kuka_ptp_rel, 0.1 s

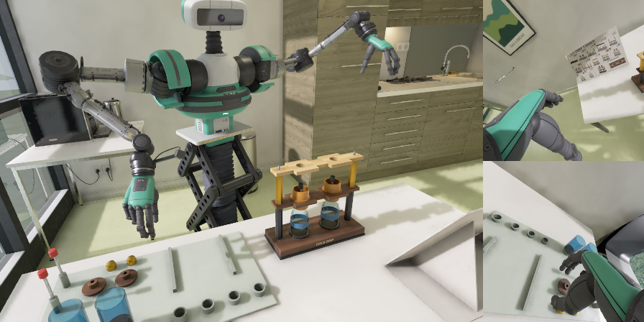R joints 49 109 -85 136 24 -50 99, 309 -430 883, 0 0 -100, 82 -58 -1, 51, tips 15 14 124, 23 80 125, 6 80 125, -10 40 66, -21 39 60. L joints 88 98 -56 103 93 -81 6, 410 489 1205, 0 0 -100, -100 1 0, 96, tips 15 12 123, 21 -106 124, 4 -106 125, -13 -107 122, -28 -104 102. Torso joints 308. Base. Camera 952 -597 1309, -74 55 -38, 62 79 -5

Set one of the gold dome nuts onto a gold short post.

R: PTP_REL {A1 0.16, A2 1.64, A3 -2.98, A4 -1.64, A5 -2.73, A6 3.34, A7 1.93}
R: GRIP(51.2)
L: PTP_REL {A1 0.06, A2 -0.02, A3 0.09, A4 -0.03, A5 0.02, A6 -0.12, A7 -0.01}
